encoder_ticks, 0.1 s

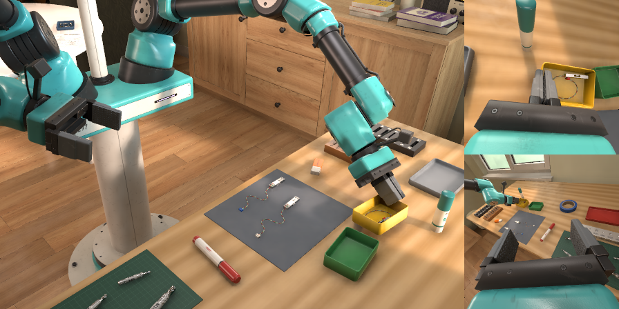R joints 24 25 114 103 48 26, 596 -306 1012, 81 54 -22, 55 -83 0, 94. L joints 4 69 56 110 -3 50, 914 177 799, 81 -10 -58, -10 -99 3, 2. Camera 1194 -562 1367, -61 57 -54, 68 73 0
2321,2331,3346,3223,2598,2345,94,2088,2831,2681,3300,2009,2612,2

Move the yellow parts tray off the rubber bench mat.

2281,2361,3302,3150,2576,2427,89,2106,2823,2703,3275,2105,2592,0
